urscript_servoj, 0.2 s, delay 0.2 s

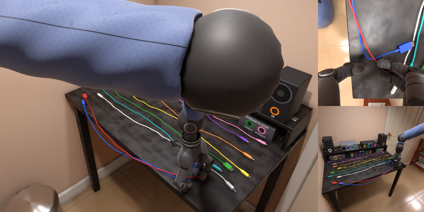R joints 88 116 -127 106 -55 -16 130, 154 -845 15, -7 -11 -99, 60 -80 4, 31, tips 0 -26 158, 15 25 160, -15 30 161. Torso joints 827. Base. Camera -411 -650 775, 80 -10 -60, -12 -99 1
servoj([1.5374, 2.0317, -2.2154, 1.8482, -0.9548, -0.2836, 2.2714])
rq_move(204)
set_thumb([0.000, -0.026, 0.158])
set_index([0.015, 0.025, 0.160])
set_middle([-0.015, 0.030, 0.161])
set_torso([0.827])
set_base([0.000, 0.000, 0.0000])

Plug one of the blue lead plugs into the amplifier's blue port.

servoj([1.5343, 2.0300, -2.2019, 1.8387, -0.9675, -0.2498, 2.2580])
set_thumb([0.000, -0.027, 0.158])
set_index([0.015, 0.022, 0.160])
set_middle([-0.015, 0.030, 0.165])
set_base([0.000, 0.000, -0.0002])
